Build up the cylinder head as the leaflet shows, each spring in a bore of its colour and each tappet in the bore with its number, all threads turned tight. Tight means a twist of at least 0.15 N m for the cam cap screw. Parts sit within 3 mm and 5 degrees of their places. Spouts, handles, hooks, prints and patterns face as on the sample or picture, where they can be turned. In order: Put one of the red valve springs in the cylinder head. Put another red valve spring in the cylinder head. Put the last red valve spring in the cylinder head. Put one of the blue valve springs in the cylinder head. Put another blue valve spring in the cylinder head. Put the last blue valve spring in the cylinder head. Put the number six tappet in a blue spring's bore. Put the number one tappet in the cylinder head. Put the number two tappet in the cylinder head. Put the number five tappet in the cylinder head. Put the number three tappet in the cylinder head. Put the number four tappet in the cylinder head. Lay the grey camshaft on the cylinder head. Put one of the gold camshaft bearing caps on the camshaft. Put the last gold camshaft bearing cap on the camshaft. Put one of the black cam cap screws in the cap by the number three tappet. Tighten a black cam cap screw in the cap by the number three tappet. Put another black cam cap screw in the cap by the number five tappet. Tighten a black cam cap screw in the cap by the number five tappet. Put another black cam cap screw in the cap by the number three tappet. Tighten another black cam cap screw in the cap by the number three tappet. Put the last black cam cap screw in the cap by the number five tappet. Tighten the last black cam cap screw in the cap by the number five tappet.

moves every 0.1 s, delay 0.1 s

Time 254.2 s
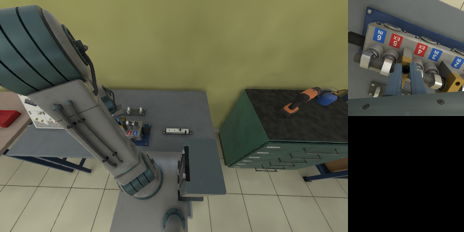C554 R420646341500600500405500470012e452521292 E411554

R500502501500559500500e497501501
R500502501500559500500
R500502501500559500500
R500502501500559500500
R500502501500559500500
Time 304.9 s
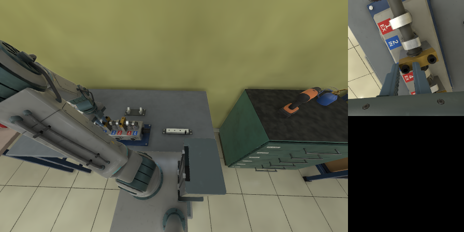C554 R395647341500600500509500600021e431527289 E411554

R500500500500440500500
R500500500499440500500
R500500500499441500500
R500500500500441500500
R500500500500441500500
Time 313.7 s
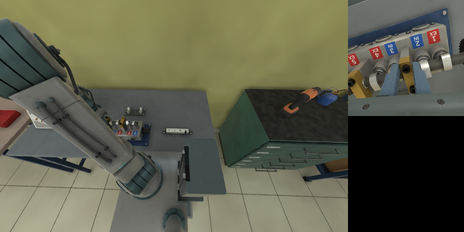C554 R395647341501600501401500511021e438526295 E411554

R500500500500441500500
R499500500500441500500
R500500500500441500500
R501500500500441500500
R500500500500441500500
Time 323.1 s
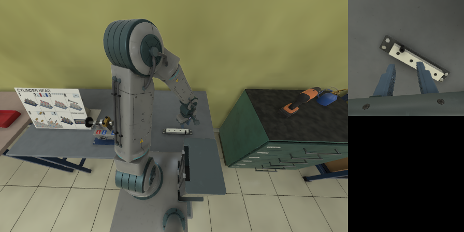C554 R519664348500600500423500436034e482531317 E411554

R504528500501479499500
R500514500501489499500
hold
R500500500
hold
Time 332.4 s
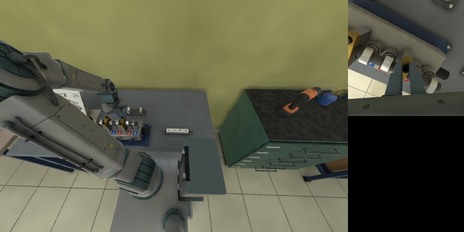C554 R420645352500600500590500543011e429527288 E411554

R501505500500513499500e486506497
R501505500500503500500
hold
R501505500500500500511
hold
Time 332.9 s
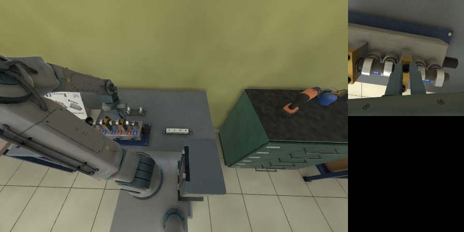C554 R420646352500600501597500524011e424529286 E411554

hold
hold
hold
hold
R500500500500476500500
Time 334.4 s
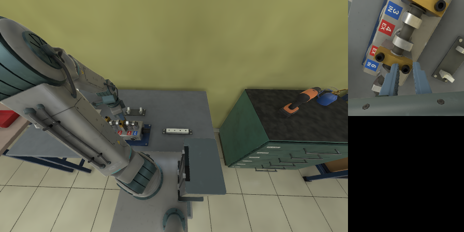C554 R421647352500600500441500580022e438525293 E411554

R500500500500442500500
R500500500500442500500
R500499500500442500500
R500499500500441500500
R500500500500441500500
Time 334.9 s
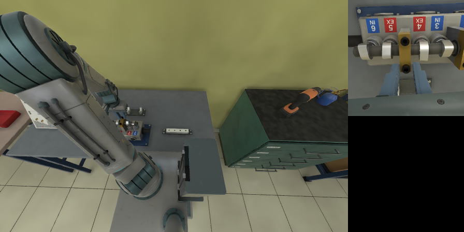C554 R421646352500600500401500486022e443524295 E411554

R500501500500442500500
R501500500500442500500
R500500499500442500500
R500500499500442500500
R500500500500442500500
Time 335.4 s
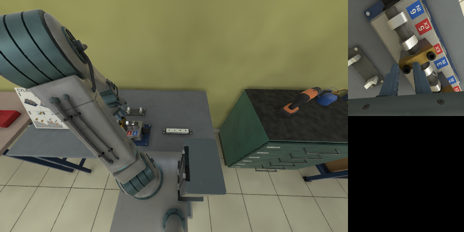C554 R421647352500600500466500406022e448524298 E411554

R500500501500442500500
R500500500500442500500
R500500500500442500500
R500500500501442500500
R500500500501442500500
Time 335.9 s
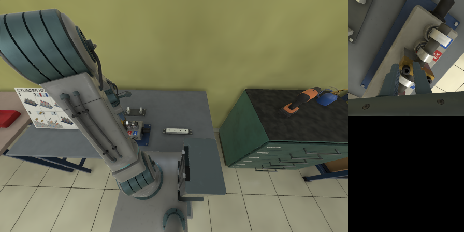C554 R421647352500600500567500426022e451524300 E411554

R500499499500441500500
R500499500500442500500
R500500500500442500500
R500500500500446500500
R500500500500466500500
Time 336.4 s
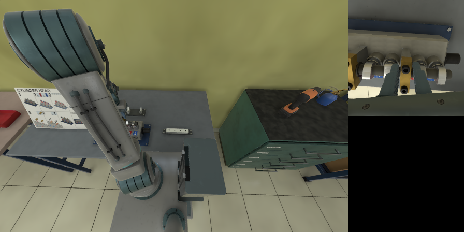C554 R421646352500600500595500533022e455524302 E411554

R500500500500487500500
hold
hold
R501500500500501500479
hold
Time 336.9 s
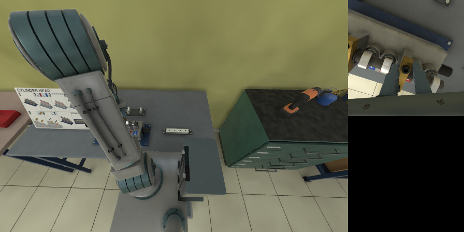C554 R421646352500600500590500543022e456524302 E411554

R500500500
hold
hold
hold
R501500500500524500500
R501500500500548500500
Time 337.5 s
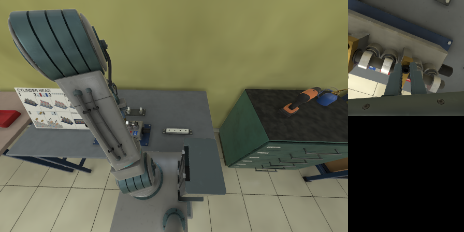C554 R421646352500600500592500540012e456524302 E411554

R500500500500558500500
R500500500500560500500
R500500500500560500500
R500500500500559500500
R500500500500559500500
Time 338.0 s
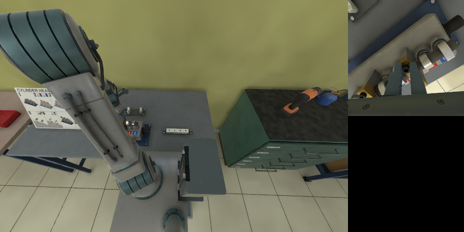C554 R421646352500600500578500438012e452524300 E411554

R501500501500559500500
R500500501500559500500
R500500501500559500500
R500500501500559500500
R500500501500559500500
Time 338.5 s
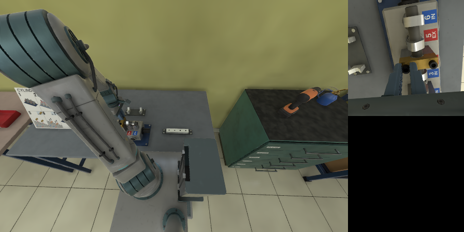C554 R421647352500600500470500405012e447524298 E411554

R500500501500559500500e496500498
R500500501500559500500
R500500501500559500500
R500500501500559500500
R500500501500559500500
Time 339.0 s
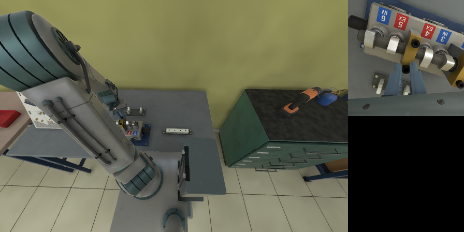C554 R421647352500600500404500472012e445524296 E411554

R500500501500559500500
R501500501500559500500
R501500501500559500500
R501500501500559500500
R501500501500559500500
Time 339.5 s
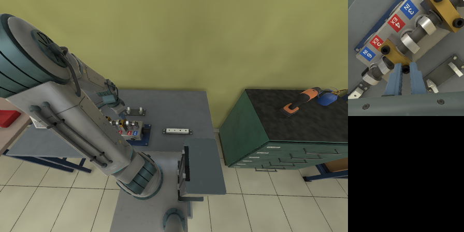C554 R421647352500600500431500573012e440525294 E411554

R501500501500559499500
R501500501500559499500
R501500501500559499500
R501500501500559500500
R501500501501559500500
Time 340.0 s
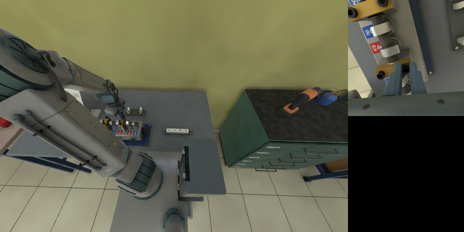C554 R421647352500600500533500594012e433526291 E411554

R501500501500559499500
R501500501500559499500
R501501500500555499500e468514487
R501500501501534500500e473513489
R500500501501512499500
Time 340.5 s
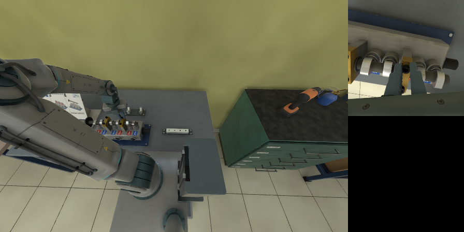C554 R421647352500600500598500520012e422531285 E411554

hold
R501500501500500500500
hold
hold
R501500501500500500510
hold
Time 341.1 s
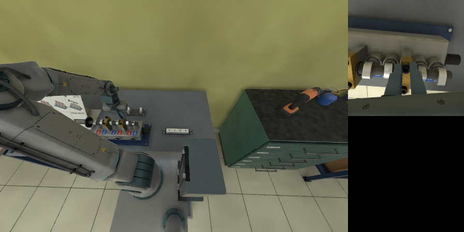C554 R421647352500600500599500516012e418532284 E411554

R500500500
hold
hold
hold
R500500500500475500500
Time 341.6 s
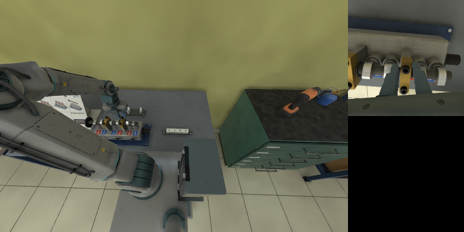C554 R421647352500600500599500516022e418532284 E411554

R500500500500451500500
R501500500500442500500
R501500500500442500500
R499500500500442500500
R500499500500441500500
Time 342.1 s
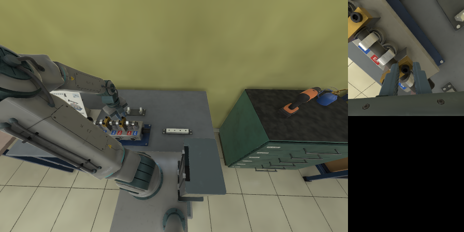C554 R421647352500600500550500587022e427528288 E411554

R500499500500441500500
R500500500500442500500
R500500500500442500500
R500500500500441500500
R500500500500441500500
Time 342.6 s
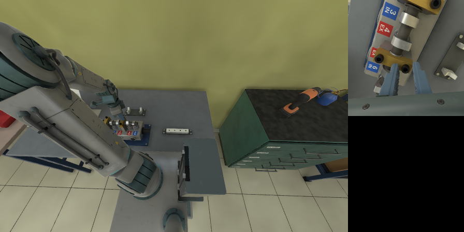C554 R421647352500600500446500584022e436526292 E411554

R500500500500442500500
R500499500500442500500
R500499499499441500500
R500500499499441500500
R500500500500441500500
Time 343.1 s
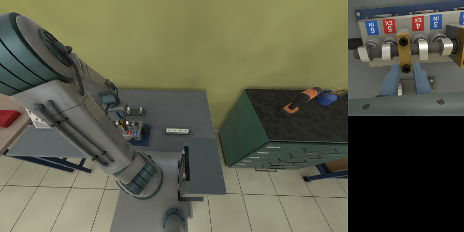C554 R421647352500600500400500491022e442524295 E411554

R500500500500442500500
R500500500500442500500
R500500500500441500500
R500500500500441500500
R500500500500441500500
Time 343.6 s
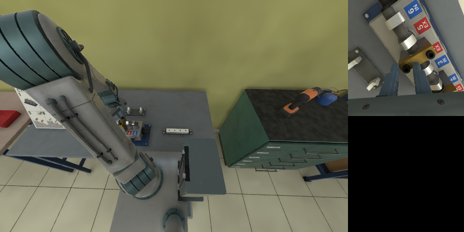C554 R421647352500600500462500407022e446524297 E411554

R500500500500441500500
R500500500500442500500
R500500500500442500500
R500499500500441500500
R500499500500441500500
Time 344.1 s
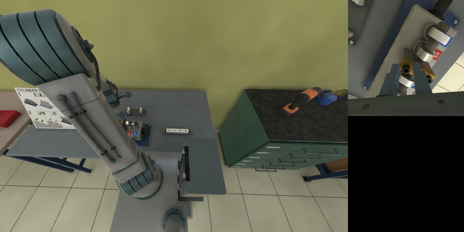C554 R421647352500600500564500423022e450524299 E411554

R500500500500441500500
R501500500500441500500
R500500500500442500500
R500500500500446501500
R500500500500465501500
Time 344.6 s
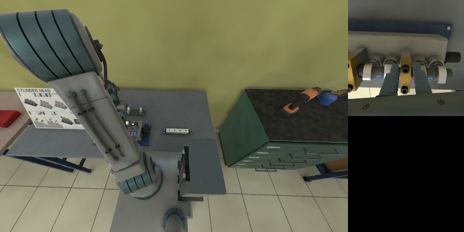C554 R421646352500600500595500530022e454524301 E411554

R500500500500487500500
hold
hold
R501500500500500500478
hold
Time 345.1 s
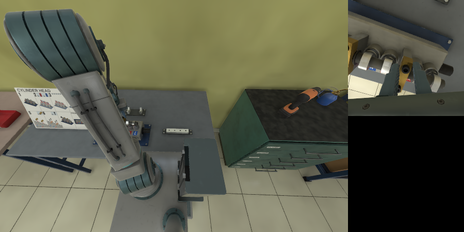C554 R421646352500600500591500541022e455524302 E411554

hold
hold
hold
hold
R501500500500525500500
R501500500500550500500
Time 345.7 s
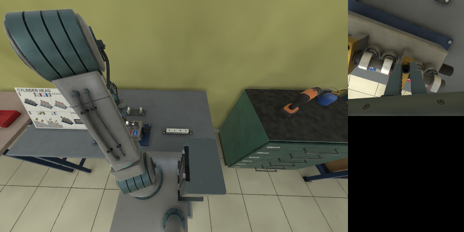C554 R421647352500600500593500538012e455524302 E411554

R501500500500559500500
R501500500500560500500
R500500500500560500500
R500500500500560500500
R500500500500559500500
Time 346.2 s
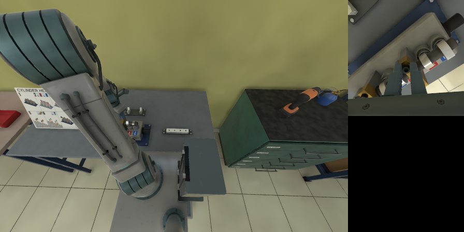C554 R421647352500600500569500427012e450524299 E411554

R500500500500559500500
R500500500500559500500
R500500500500560500500
R500500501500560500500
R500500501500559500500
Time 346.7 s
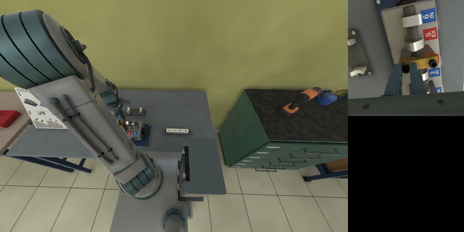C554 R421647352500600500476500403012e447524297 E411554

R500500501500559500500
R500500501500560500500
R500500501500560500500
R500500501500559500500
R500500501500559500500
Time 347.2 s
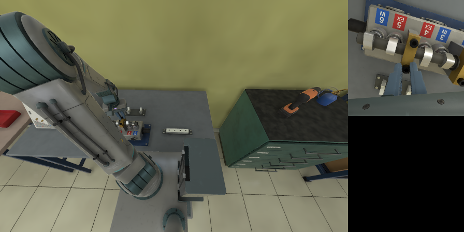C554 R421647352500600500403500477012e443524295 E411554

R500500501500560500500
R501500501500560500500
R501500501501559500500e493501496
R501500501501559500500
R501500501500560500500
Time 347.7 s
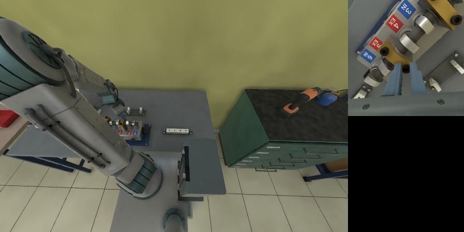C554 R421647352500600500435500576012e438525293 E411554

R501500501500560500500
R501500501500559500500
R501500501500559500500
R501500501500560499500
R501500500500560499500
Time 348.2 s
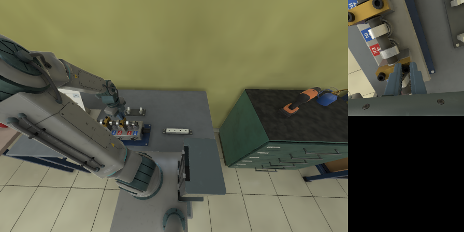C554 R421647352500600500539500592012e431527289 E411554

R501500500500559499500
R501500500500559500500
R501500500500556500500e463520485
R501500500500535499500
R501500500501513499500
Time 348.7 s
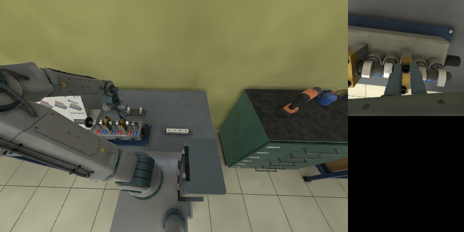C554 R421647352499600500599501512012e417533283 E411554

hold
hold
R501500500500499500510
R501500500500499500509
hold
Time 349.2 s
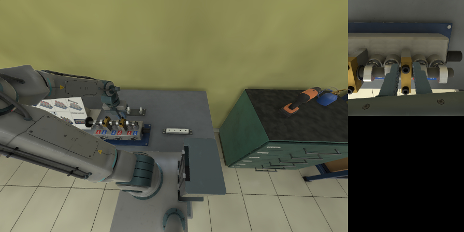C554 R421647352500600501600500508022e414535282 E411554

hold
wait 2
R500500500500476499500
R500500500500451499500
R500500500499442500500
R500500500499441500500
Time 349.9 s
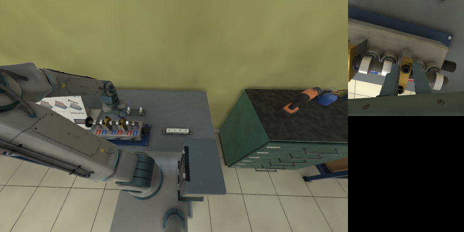C554 R421647352501600501586499552021e421531285 E411554

R500499500500441500500
R500499500500441500500
R501500500500441500500
R500500500500441500500
R500500500500441500500
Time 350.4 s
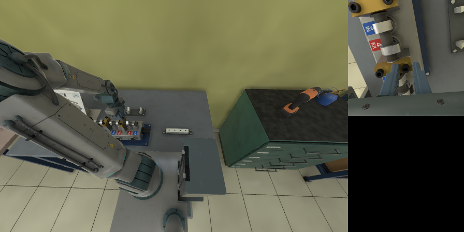C554 R421647352501600500504500600021e430527289 E411554

R500499500499441500500
R500499500499441500500
R500500500500441500500
R500500500500441500500
R500500500500441500500
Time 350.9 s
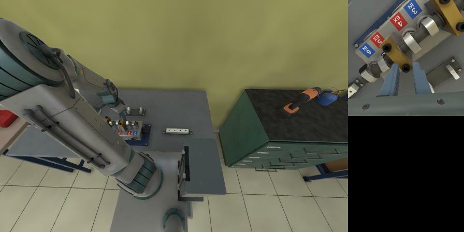C554 R421647352500600500413500549021e438525293 E411554

R500500500500441500500
R500500500500441500500
R500500500499441500500
R500500500499442500500
R500500500500441500500
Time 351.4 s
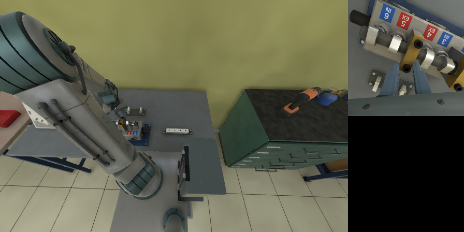C554 R421647352500600500417500445021e444524296 E411554

R500499499500441500500
R500500499500441500500
R500500500500441500500
R500500500500441500500
R500499500500441500500
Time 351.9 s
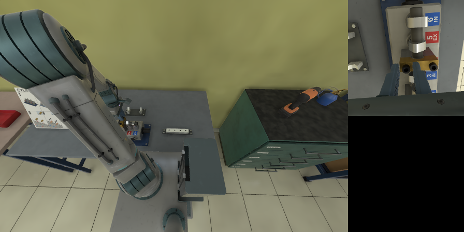C554 R421647352500600500511500401021e448524298 E411554

R500500500500441500500
R500500500500441500500
R500500500500441500500
R500500500500441500500
R500500500500441500500
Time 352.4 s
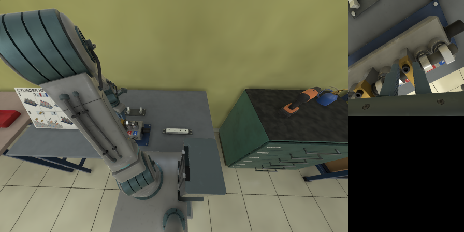C554 R421646352500600500593500464021e451524300 E411554

R500500500500445500500
R500500500500465500500
R500500500500487501500
hold
hold
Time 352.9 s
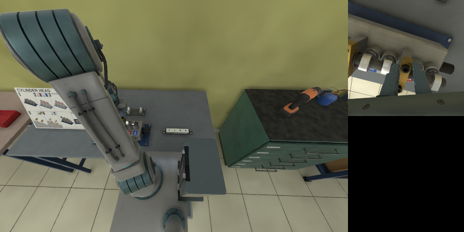C554 R421646352500600500593500538021e454524301 E411554

R500500500500500500479
hold
hold
hold
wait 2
R501500500500525500500
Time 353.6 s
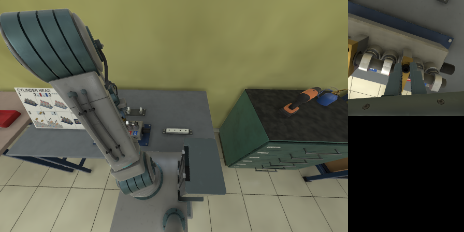C554 R421646352500600500593500538012e454524301 E411554

R501500500500550500500
R501500500500559500500
R501500500500559500500
R501500500500560500500
R501500500500560500500
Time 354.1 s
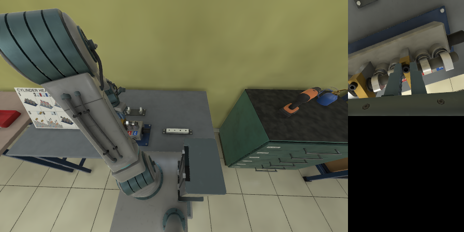C554 R421646352500600500592501461012e451524299 E411554

R501500500500560500500
R501500500499560500500
R501500500499559500500
R500500500500559500500
R500500500500560499500
